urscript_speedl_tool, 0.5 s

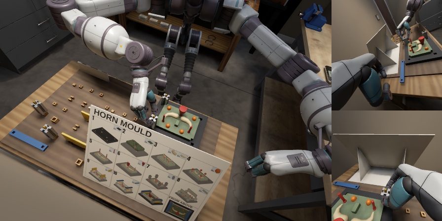R 19 588 355, 45 85 -26, -45 -3 -89, 9, tips 23 36 153, 24 77 155, 9 55 78. L 371 537 148, -14 99 0, 99 13 10, 8, tips 24 -38 133, 26 -79 135, 9 -54 93. Base. Camera 1494, 11 82 56, 99 -13 0

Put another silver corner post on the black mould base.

speedl(in_tool([0.006, 0.001, -0.009, -0.01, 0.01, -0.01]), a=5) # right
rq_move(255) # right
set_thumb([0.000, 0.000, 0.000]) # right
set_index([0.000, 0.000, 0.000]) # right
set_middle([0.000, 0.000, 0.000]) # right
speedl(in_tool([0.000, 0.000, 0.000, 0.00, 0.00, 0.00]), a=5) # left
rq_move(237) # left
set_thumb([0.000, 0.000, 0.000]) # left
set_index([0.000, 0.000, 0.000]) # left
set_middle([0.000, 0.000, 0.000]) # left
set_base([0.000, 0.000, 0.000])
